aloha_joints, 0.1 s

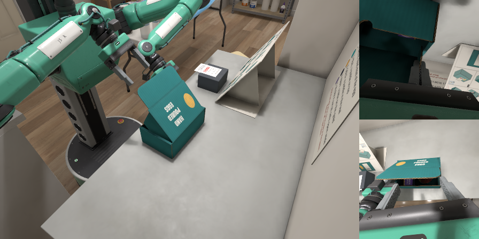R joints 112 38 -76 132 79 -95 89, 477 -90 270, 66 13 -74, 11 -99 -7, 90. L joints 113 26 -109 129 -133 83 111, 555 55 129, 80 -3 -59, 1 100 -3, 2. Torso joints 478. Base. Camera 936 -546 689, -38 59 -71, 84 54 -1
[1.966, 0.462, -1.907, 2.258, -2.327, 1.449, 1.936, 0.02, 1.948, 0.656, -1.319, 2.304, 1.375, -1.653, 1.550, 0.82, 0.478, 0.000, 0.000, 0.000]

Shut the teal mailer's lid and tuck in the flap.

[1.965, 0.463, -1.907, 2.259, -2.331, 1.449, 1.939, 0.00, 1.914, 0.661, -1.322, 2.284, 1.317, -1.593, 1.492, 0.82, 0.478, 0.000, 0.000, 0.000]
